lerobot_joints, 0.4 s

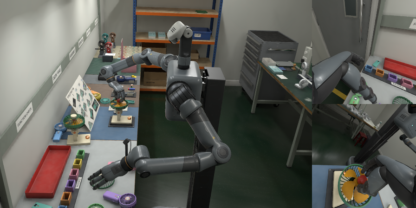R joints 62 71 -99 45 -50 97 12, 462 -487 188, 0 1 -100, -82 57 1, 35, tips 17 21 123, 26 72 124, 6 72 125, -13 40 67. L joints -42 30 30 122 -119 43 -145, 395 404 234, 45 -46 -76, -71 -70 1, 96, tips 17 13 122, 29 -106 123, 6 -107 125, -18 -107 121. Torso joints 781. Base. Camera 143 1462 1128, 2 -90 -44, -100 -5 4
{"right_j1.pos": 61.8, "right_j2.pos": 71.2, "right_j3.pos": -98.9, "right_j4.pos": 45.2, "right_j5.pos": -50.4, "right_j6.pos": 97.1, "right_j7.pos": 11.6, "right_grip.pos": 36, "right_thumb_x.pos": 16.7, "right_thumb_y.pos": 21.0, "right_thumb_z.pos": 123.3, "right_index_x.pos": 25.8, "right_index_y.pos": 72.1, "right_index_z.pos": 124.2, "right_middle_x.pos": 5.6, "right_middle_y.pos": 72.3, "right_middle_z.pos": 124.8, "right_ring_x.pos": -13.1, "right_ring_y.pos": 40.5, "right_ring_z.pos": 66.7, "left_j1.pos": -42.0, "left_j2.pos": 30.0, "left_j3.pos": 30.5, "left_j4.pos": 121.9, "left_j5.pos": -119.1, "left_j6.pos": 43.0, "left_j7.pos": -145.1, "left_grip.pos": 100, "left_thumb_x.pos": 16.9, "left_thumb_y.pos": 12.6, "left_thumb_z.pos": 122.0, "left_index_x.pos": 29.1, "left_index_y.pos": -106.0, "left_index_z.pos": 123.5, "left_middle_x.pos": 5.6, "left_middle_y.pos": -106.9, "left_middle_z.pos": 124.6, "left_ring_x.pos": -18.0, "left_ring_y.pos": -107.0, "left_ring_z.pos": 121.0, "t1.pos": 780.6, "forward.pos": 0.0, "left.pos": 0.0, "turn_left.pos": 0.0}

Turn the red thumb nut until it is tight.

{"right_j1.pos": 61.6, "right_j2.pos": 71.3, "right_j3.pos": -98.7, "right_j4.pos": 45.2, "right_j5.pos": -49.9, "right_j6.pos": 96.5, "right_j7.pos": 12.7, "right_grip.pos": 23, "right_thumb_x.pos": 16.7, "right_thumb_y.pos": 28.3, "right_thumb_z.pos": 124.0, "right_index_x.pos": 24.7, "right_index_y.pos": 65.3, "right_index_z.pos": 125.0, "right_middle_x.pos": 5.6, "right_middle_y.pos": 63.8, "right_middle_z.pos": 124.9, "right_ring_x.pos": -13.1, "right_ring_y.pos": 40.5, "right_ring_z.pos": 66.8, "left_j1.pos": -42.1, "left_j2.pos": 30.0, "left_j3.pos": 30.5, "left_j4.pos": 122.0, "left_j5.pos": -119.2, "left_j6.pos": 43.0, "left_j7.pos": -145.0, "left_grip.pos": 100, "left_thumb_x.pos": 16.8, "left_thumb_y.pos": 12.6, "left_thumb_z.pos": 122.0, "left_index_x.pos": 29.1, "left_index_y.pos": -105.9, "left_index_z.pos": 123.5, "left_middle_x.pos": 5.6, "left_middle_y.pos": -106.9, "left_middle_z.pos": 124.6, "left_ring_x.pos": -18.0, "left_ring_y.pos": -107.0, "left_ring_z.pos": 121.0, "t1.pos": 780.6, "forward.pos": 0.1, "left.pos": 0.0, "turn_left.pos": 0.0}
